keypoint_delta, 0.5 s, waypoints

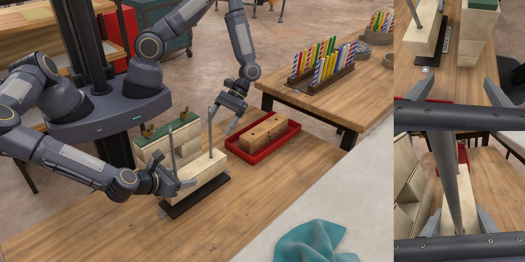R -64 638 625, 67 48 57, 65 0 -76, 57. L 49 616 857, -54 71 -46, -65 0 76, 90. Base. Camera 734, -3 60 80, 100 5 0

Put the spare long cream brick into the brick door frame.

R499535500480500525522499474 L452507488485478488485478488 B500500500
